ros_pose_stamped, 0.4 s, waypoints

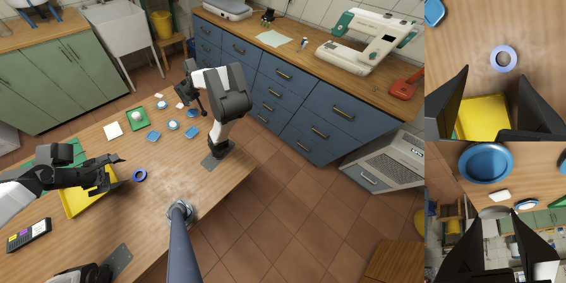R 364 -400 930, 66 0 -75, 0 100 1, 44. L 257 35 966, 6 -43 -90, -81 50 -29, 75. Camera -116 -51 1489, 33 -38 -86, -75 -66 0
right_pose: {position: {x: 0.3638, y: -0.3996, z: 0.9296}, orientation: {x: 0.003, y: 0.936, z: 0.003, w: 0.351}}
right_gripper: {position: 0.0436}
left_pose: {position: {x: 0.2565, y: 0.0349, z: 0.9656}, orientation: {x: 0.454, y: -0.863, z: 0.210, w: 0.074}}
left_gripper: {position: 0.0750}

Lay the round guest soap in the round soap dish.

right_pose: {position: {x: 0.3360, y: -0.3966, z: 0.9091}, orientation: {x: 0.003, y: 0.937, z: 0.004, w: 0.349}}
right_gripper: {position: 0.0404}
left_pose: {position: {x: 0.2565, y: 0.0349, z: 0.9656}, orientation: {x: 0.453, y: -0.863, z: 0.210, w: 0.074}}
